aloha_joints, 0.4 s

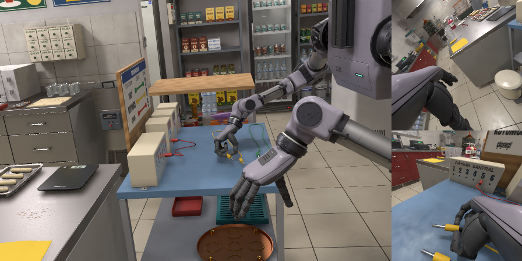R joints -26 58 109 74 -37 12, 379 -403 23, -7 47 -88, 100 3 -6, 2, tips 15 33 108, 22 56 109, 5 44 68, -11 40 60, -27 37 55. L joints 3 52 129 -139 84 -150, 412 289 186, 0 0 -100, -100 0 0, 96, tips 15 12 123, 26 -105 124, 5 -106 125, -16 -106 122, -40 -102 103. Torso joints 527. Base. Camera 585 1001 596, -6 -95 -30, -99 9 -9
[0.053, 0.912, 2.258, -2.419, 1.461, -2.613, 1.00, 0.015, 0.012, 0.123, 0.026, -0.105, 0.124, 0.005, -0.106, 0.125, -0.016, -0.106, 0.122, -0.040, -0.102, 0.103, -0.449, 1.015, 1.905, 1.295, -0.640, 0.210, 0.02, 0.015, 0.033, 0.108, 0.022, 0.056, 0.109, 0.005, 0.044, 0.068, -0.011, 0.040, 0.060, -0.027, 0.037, 0.055, 0.527, 0.000, 0.000, 0.000]

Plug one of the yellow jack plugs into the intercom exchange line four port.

[0.053, 0.913, 2.258, -2.419, 1.461, -2.612, 1.00, 0.015, 0.012, 0.123, 0.026, -0.105, 0.124, 0.005, -0.106, 0.125, -0.016, -0.106, 0.122, -0.040, -0.102, 0.103, -0.515, 1.137, 1.964, 1.311, -0.552, 0.304, 0.00, 0.017, 0.036, 0.106, 0.022, 0.053, 0.108, 0.005, 0.045, 0.064, -0.011, 0.041, 0.057, -0.027, 0.038, 0.053, 0.527, 0.000, 0.000, 0.000]
